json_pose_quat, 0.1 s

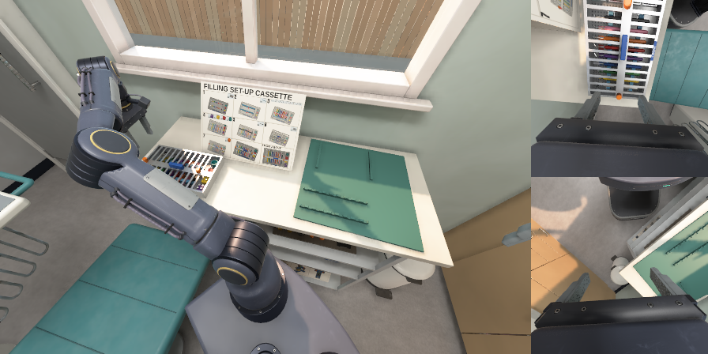R 412 -167 309, 0 0 -100, 0 100 0, 110. L 2 751 176, 0 1 -100, -79 -61 0, 68. Base. Head 52 52. Camera 18 61 621, 39 49 -78, 78 -62 0
{"right": {"position": [0.412, -0.167, 0.309], "rotation": [0.001, 0.000, -1.000, 0.001], "gripper": 0.110}, "left": {"position": [0.002, 0.751, 0.176], "rotation": [0.002, -0.897, 0.443, 0.002], "gripper": 0.068}, "base": [0.000, 0.000, 0.000], "head": [0.899, 0.901]}

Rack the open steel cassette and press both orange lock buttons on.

{"right": {"position": [0.412, -0.166, 0.310]}, "left": {"position": [0.023, 0.728, 0.201], "rotation": [0.001, -0.897, 0.442, 0.000], "gripper": 0.107}}
